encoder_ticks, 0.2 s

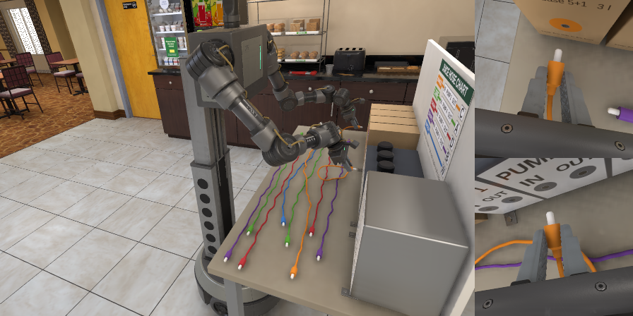R joints 39 2 -66 78 -35 -61 110, 536 82 68, 46 27 -85, -1 -95 -31, 17. L joints 10 26 23 81 -41 -63 16, 531 581 68, 45 24 -86, 2 -97 -26, 17. Torso joints 919. Base. Camera 561 -1073 715, -39 79 -47, 91 41 -7
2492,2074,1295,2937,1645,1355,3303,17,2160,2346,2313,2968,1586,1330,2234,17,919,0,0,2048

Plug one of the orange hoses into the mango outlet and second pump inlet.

2496,2080,1283,2926,1662,1380,3290,0,2164,2350,2307,2952,1587,1342,2224,0,919,0,0,2048
